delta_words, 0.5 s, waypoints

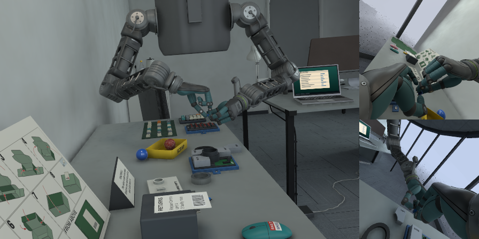R 78 237 1183, 33 94 -2, 94 -33 4, 0, tips 15 38 124, 17 55 125, 7 45 64, -10 42 56. L 76 252 1182, -95 32 -6, -6 1 100, 18, tips 17 -23 107, 17 -70 108, 6 -44 72, -10 -41 64. Base. Camera 391, -2 21 98, 100 8 0

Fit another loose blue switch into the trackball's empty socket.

R right 4 up 3 near 14 cw 9 tipleft 2t501510497i501491497m500500500r500500500 L right 40 up 10 near 2 close 1t500499500i500500500m500500502r500500502 B500500500
